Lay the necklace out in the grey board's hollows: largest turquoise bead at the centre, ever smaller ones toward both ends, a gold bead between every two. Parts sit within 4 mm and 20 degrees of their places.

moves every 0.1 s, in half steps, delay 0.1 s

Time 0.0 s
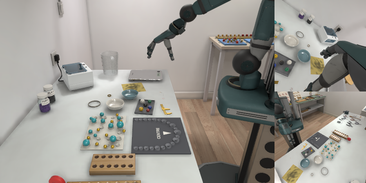C526 R526581512500600499407500536096t515488623i521606624m504606625e631495477

hold
Rm500498500
Ri498500500m500481499
Ri496500500m500456485
Ri495500500m501445462
Rm502459456
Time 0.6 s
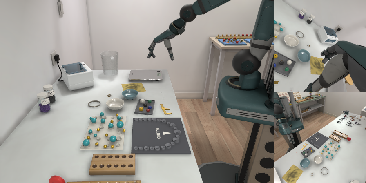C526 R526581512500600499407500536086t515488623i518605624m504572617e631495477

Ri498500500m502482469
Rm501496487
Rm500499494
Rm500500495
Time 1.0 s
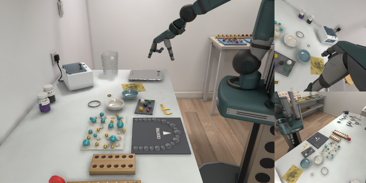C526 R526581512500600499407500536072t515488623i516605624m506544579e631495477

R500498500
R500490500e500490500
R500478500e500478500
R500468500e498466501
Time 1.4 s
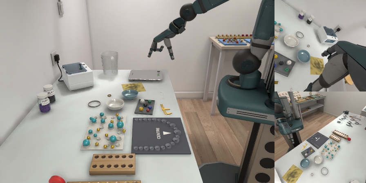C526 R526580512500600499407500536072t515488623i516605624m506544574e631494477

R500460500e500460500
R500452500e502458499
R500448500e503460498
R500454500e502460499
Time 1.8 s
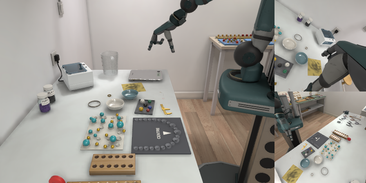C526 R526570512500600499407500536072t515488623i516605624m506544574e631486477

R500460500e500460500
R500460500e500460500
R500458500e500460500
R500460500e500460500
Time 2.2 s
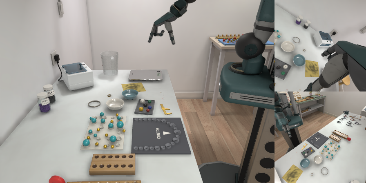C526 R526561512500600499407500536072t515488623i516605624m506544574e631477477

R500464500e498460501
R500462500e500460500
R500460500e500460500
R501460502e500460500
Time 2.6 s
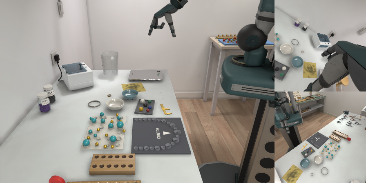C526 R526552512500600499407500536072t515488623i516605624m506544574e631468477

R501462502e498460501
R500460500e500460500
R500460500e500460500
R500460500e500460500
